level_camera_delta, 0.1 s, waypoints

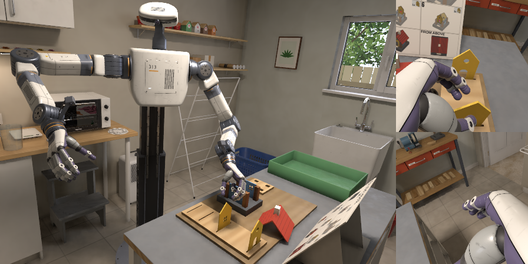R -320 345 728, 76 64 -3, -4 0 -100, 96, tips 15 -12 123, 21 106 124, 4 106 125, -13 107 122, -28 104 102. L 160 525 918, -38 68 -62, -86 -2 51, 31, tips 14 -24 124, 24 -70 126, 6 -69 125, -10 -40 66, -22 -39 59. Base. Camera 1515, 2 29 96, 100 -7 0

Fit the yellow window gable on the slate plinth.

R500500500500501499500t500500500i500500500m500500500r500500500 L495498480496520502505t501503500i500498500m500497500r500500500l500500500 B500500500
